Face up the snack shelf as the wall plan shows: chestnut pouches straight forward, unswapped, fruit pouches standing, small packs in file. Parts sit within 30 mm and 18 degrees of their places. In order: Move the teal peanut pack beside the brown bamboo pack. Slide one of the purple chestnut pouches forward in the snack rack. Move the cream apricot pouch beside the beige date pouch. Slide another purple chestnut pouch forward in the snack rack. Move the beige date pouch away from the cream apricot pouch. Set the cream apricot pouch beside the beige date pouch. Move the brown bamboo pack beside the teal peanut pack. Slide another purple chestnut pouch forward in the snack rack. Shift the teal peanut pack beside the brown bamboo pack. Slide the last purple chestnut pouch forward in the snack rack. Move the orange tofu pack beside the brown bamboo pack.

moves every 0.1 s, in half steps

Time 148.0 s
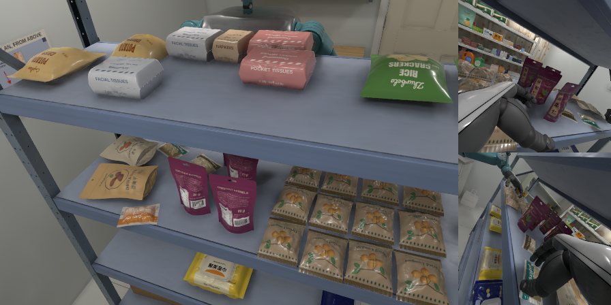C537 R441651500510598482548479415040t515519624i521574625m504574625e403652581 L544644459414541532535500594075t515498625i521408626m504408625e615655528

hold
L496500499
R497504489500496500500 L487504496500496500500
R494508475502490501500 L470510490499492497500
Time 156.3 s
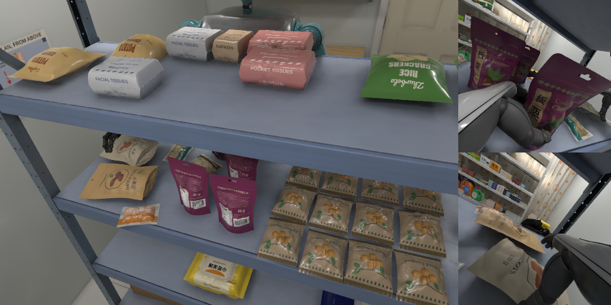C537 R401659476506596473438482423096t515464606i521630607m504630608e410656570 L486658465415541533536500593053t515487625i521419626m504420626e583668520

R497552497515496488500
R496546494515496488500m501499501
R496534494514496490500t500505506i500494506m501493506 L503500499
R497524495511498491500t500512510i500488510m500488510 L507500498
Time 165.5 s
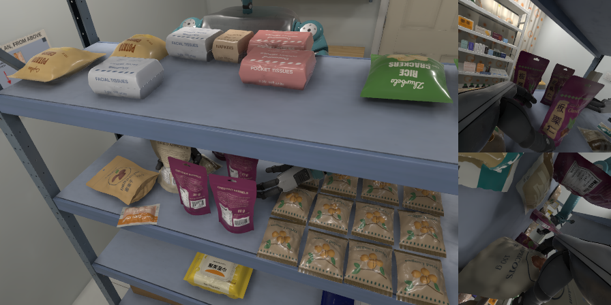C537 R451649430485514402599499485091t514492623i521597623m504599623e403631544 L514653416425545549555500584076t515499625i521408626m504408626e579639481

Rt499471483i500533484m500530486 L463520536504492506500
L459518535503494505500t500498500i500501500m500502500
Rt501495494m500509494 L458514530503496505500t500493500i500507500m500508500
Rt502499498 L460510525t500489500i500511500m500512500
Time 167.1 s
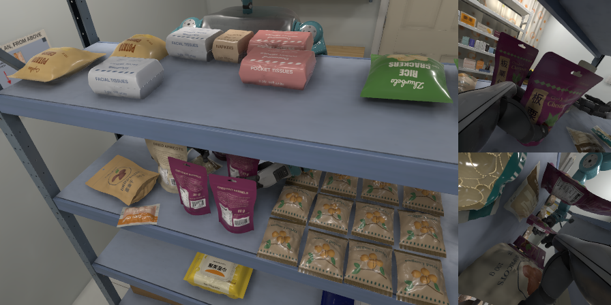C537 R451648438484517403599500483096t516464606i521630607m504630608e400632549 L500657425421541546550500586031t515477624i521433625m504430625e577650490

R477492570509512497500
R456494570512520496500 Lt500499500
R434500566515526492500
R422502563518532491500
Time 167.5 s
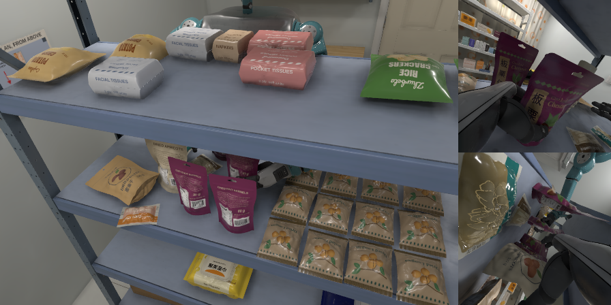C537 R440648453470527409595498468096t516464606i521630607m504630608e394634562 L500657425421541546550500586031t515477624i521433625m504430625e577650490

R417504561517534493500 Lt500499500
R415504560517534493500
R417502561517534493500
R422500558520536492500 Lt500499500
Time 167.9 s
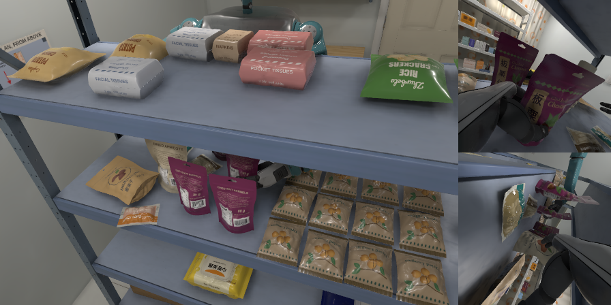C537 R422649466451540423584499446096t516464606i521630607m504630608e388631576 L500657426421541546550500586031t515478625i521433625m504430625e577650490

R429494550520540492500
R438490541517542493500
R453488528516542491500
R464488513514542484500
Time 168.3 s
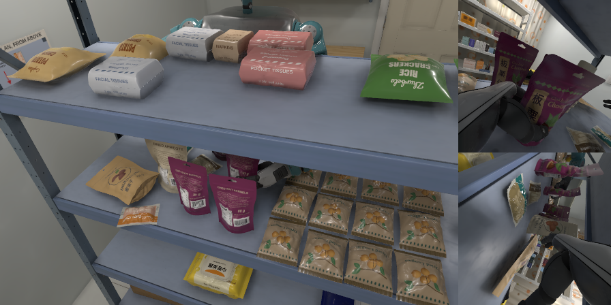C537 R409647475434552446564501423096t516464606i521630607m504630608e386628580 L500657426421541546550500586031t515478625i521433625m504430625e577650490

R478490491508538475500e509508459
R487496470502534469500e514514452
R496498456497530463500
R499498451495528458500
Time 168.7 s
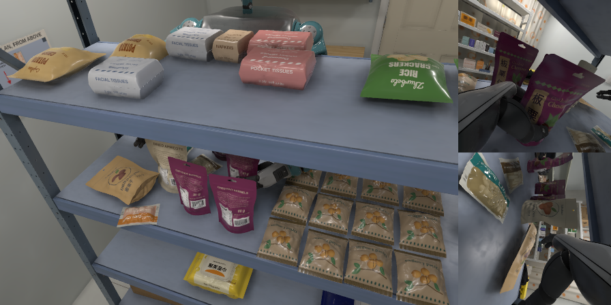C537 R407647469438569462543490410096t516464606i521630607m504630608e389631570 L500657425421541546550500586031t515478625i521433625m504430625e577650490

R500498449493528458500
R500500449493528458500
R500500449492528460500
R500500449492528460500
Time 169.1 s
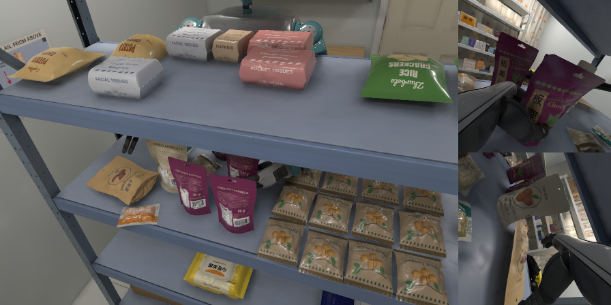C537 R407648459455584470518476405096t516464606i521630607m504630608e395635560 L500657425421541546550500586031t515478625i521433625m504430625e577650490

R499500451492528460500
R499500451493528458500
R499502451493528458500
R497502451492528460500
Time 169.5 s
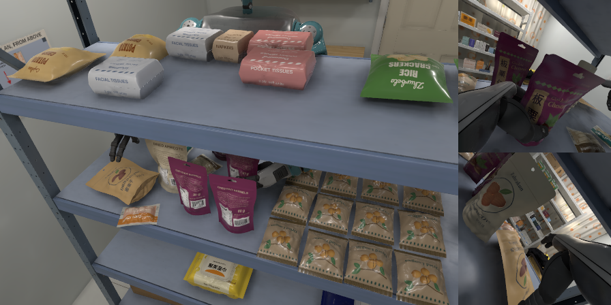C537 R408648449477594473490470405096t516464606i521630607m504630608e402638550 L500657425421541546550500586031t515478625i521433625m504430625e577650490

R497502451492528460500
R499502453492528460500
R498502455494526462500
R499502460495524465500
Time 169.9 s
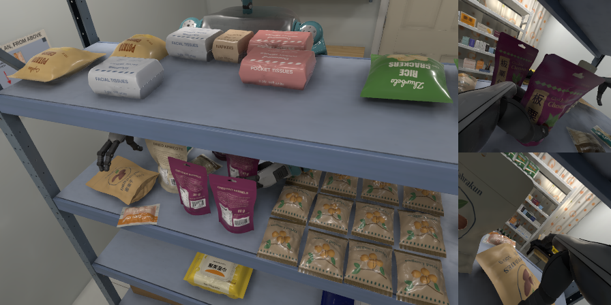C537 R408649439499596472463473411096t516464606i521630607m504630608e409638542 L500657425421541546550500586031t515478625i521433625m504430625e577650490

R500502468496518473500
R499502478496512482500 Lt500498499i500502500m500502499
Lt501494499i500504500m500503500
R499500497499504497500 Lt501493499
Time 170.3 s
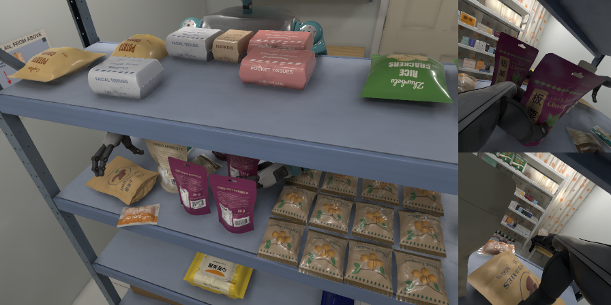C537 R409649435508595469453476415096t516464606i521630607m504630608e413637538 L500657425421541546550500586028t515476624i521435625m504431625e577650490

Li500504499m500503499
Lt500494499i500504499m500504499
hold
hold
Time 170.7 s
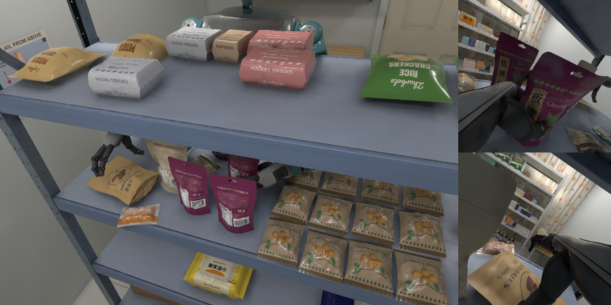C537 R409649435508595469453477415096t516464606i521630607m504630608e413637538 L500657425421541546550500586022t515473624i521437625m504433625e577650490

hold
R500502500 Li500502500
R500510500500504500500 L500496500m500502500
R501520498503510499500 L501494503t501496499
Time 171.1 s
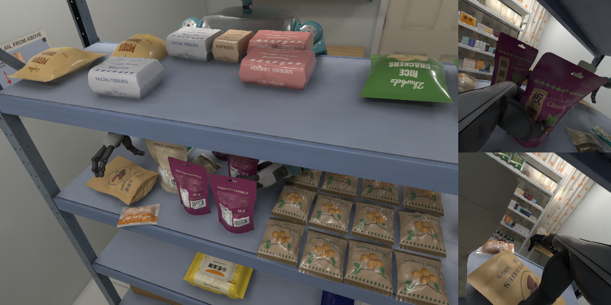C537 R409650435508595469452477416096t516464606i521630607m504630608e413637538 L500657426421541546550500586021t515472624i521438625m504434625e577650490

R501536496505518497500 L508492509m500503500
R501550496508520496500 L515492520500496500500t500498500
R499556496511516493500 L523490533500494500500t500499500m500502499
R497554495514508490500 L531490546501492503500i500501500
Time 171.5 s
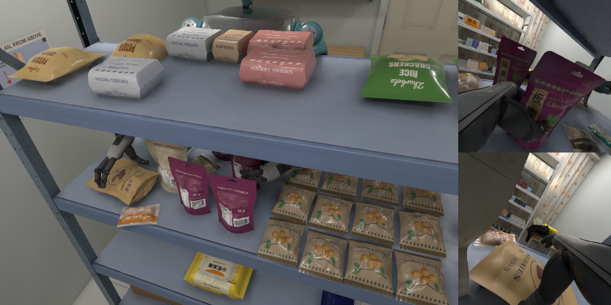C537 R409659434507596474441483421096t516464606i521630607m504630608e417639536 L503655429420541544548500588021t515472624i521438625m504435625e582652493

R496548494516502489500 L539492559501492503500t500499500
R496542494516498489500t499503503i500497503m500497503 L545496568500490500500m500501500
R497532495513496492500t500508507i500491507m500492507 L546500570500490500500t500499500
R499524497511496493500t500511509i500487510m500488510 L543500567500490500500t500499500
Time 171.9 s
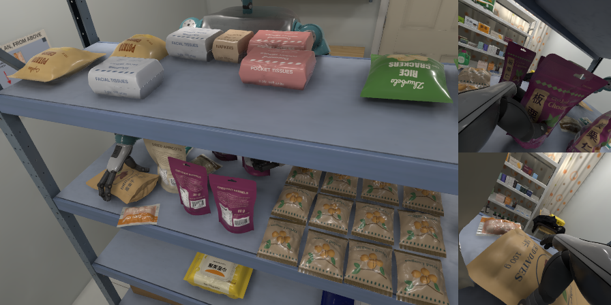C537 R408669433516598486441498419096t515468611i521624612m504625613e420636532 L513654444417541537540500591022t515473624i521438625m504435625e595658507

R497512497t500510508i500487509m500488509 L535504558500492500500
R496504499t500508505i500488508m500487508 L529506546502494501500
R500506500503500499500t500506503i500488507m500486508 L520510530501496503500
R502506501t500505503i500488506m500484507 L511510516
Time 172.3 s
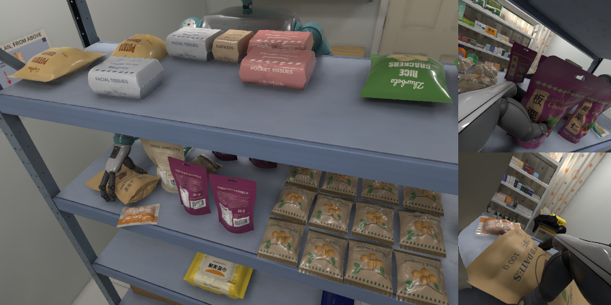C537 R407668432516598486441498419096t516478617i521609622m504619621e420635531 L518656453415541533536500593022t515474624i521438625m504435625e603660518

R501506503t500505503i500488504m500483505 L504508508500500500500
R503506503t500507504i500489502m500482504 L502506501
Rt500509505i500492501m499484503 Li499500500
R503506503t500508504i500494500
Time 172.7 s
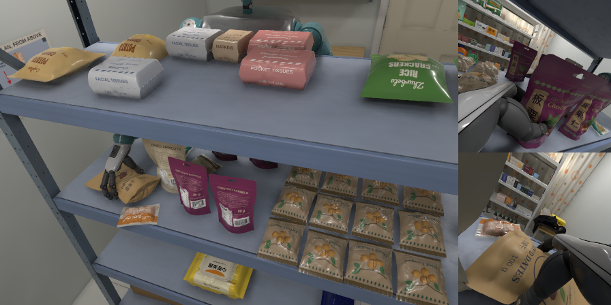C537 R408667432516598486441498419096t515484622i521597625m505608623e420634531 L519657453415541533536500593022t515474624i521438625m504435625e604660520

Rt500511503
R501506504t500514502
R501506504m499492501
R501504503 Li501500500
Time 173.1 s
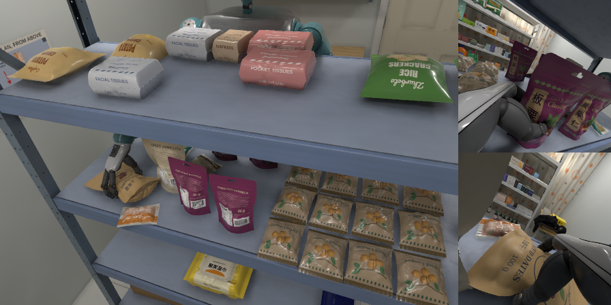C537 R408667433516598487441498419088t515496624i521596625m505603624e420634531 L519657453415541533536500593022t515474624i521438625m504435626e604660520

R501502503m499493501
Rm500493501
R499502502m500493501
Rt500505501i500496501
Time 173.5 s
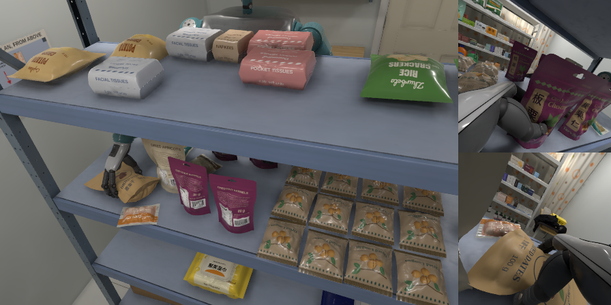C537 R408667433516598487441499419085t515497624i521595625m504598625e420634530 L519657453415541533536500593022t515474624i521438625m504435626e604660520

Rm500494501
Rm500494500
hold
Rt500501500i500499500m499500500
Rt500506500i500497500m499499500
Rt500510501i500494501m500498501
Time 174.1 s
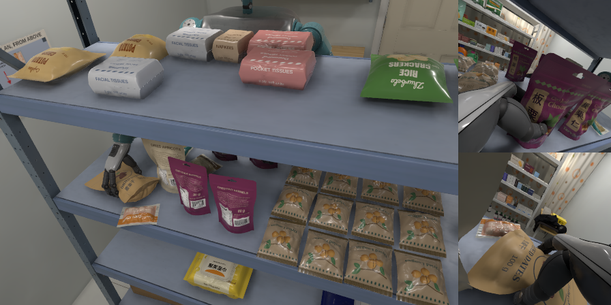C537 R408667433517598487441499419080t515500624i521593625m504595625e420634530 L519657453415541533536500593022t515474624i521438625m504435626e604660520

Rt500511501i500493501m500496501
Rt500510500
Ri500495500
Rm499496500
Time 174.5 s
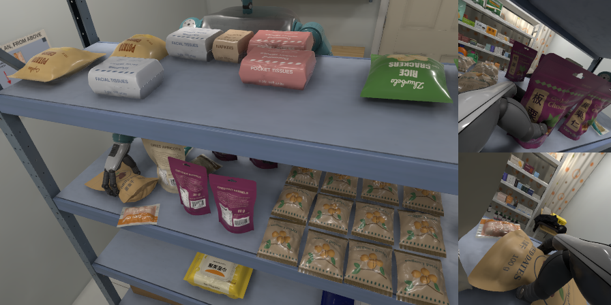C537 R408667433516598487441499419067t515508625i521588626m504594625e420634530 L519657453415541533536500593022t515474624i521438625m504435626e604660520

Ri500496500m499495500
Rt500502500
Ri500498500
Rt500501500
Rt500501500i500499500
R499502502t499500500 Lt501500500i500499500m500500499
R495498503i500499500 Lt500506500i500492500m500494500
R492494506502498501500 Lt500512500i500484500m500486500
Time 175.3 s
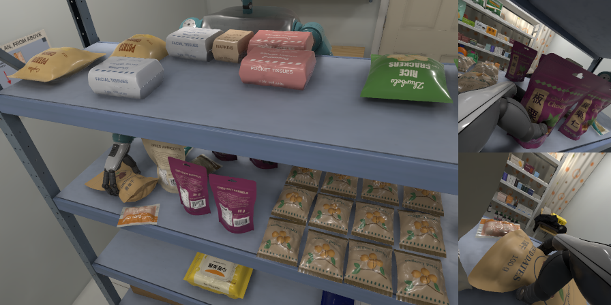C537 R408667433517598488441500419069t515506624i521588626m504591625e420634530 L519657453415541533536500593026t515475624i522435625m504433625e604660520

R486486510503494503500t500501500i500499500m500499500 Lt500514500i500483500m500485500
R485480514504488508500 Lm500489500
R486476516508478515500
R492476518510470520500
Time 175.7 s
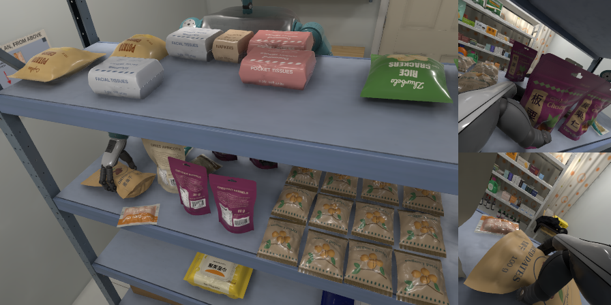C537 R405663436512599492449499414070t515505624i521588626m504590625e417632532 L519657453415541533536500593055t515488624i522419625m504418625e604660520

R495476522511466523500
R496478524513464525500i500499500e477488513 L503500499
R494478525510464528500e472490516 L505500497
R493478527508464528500 L512498496
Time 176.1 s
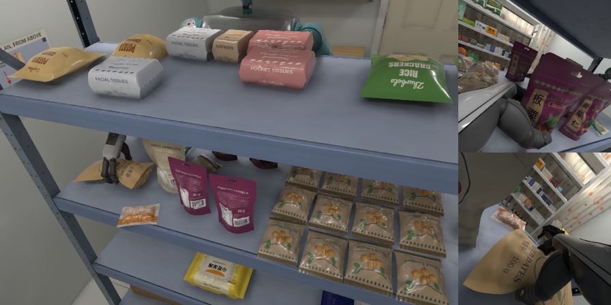C537 R403659441493600501472499404070t515505624i521589626m504590625e412630534 L519657453415541533536500593056t515489624i522419625m504418625e604660520

R495476528507464530500t500501500 L524496491
R495476528505464529500 L536494487501500498500
R497478528503464530500 L546490484499500496500
R496478530501464530500 L551482481497500495500
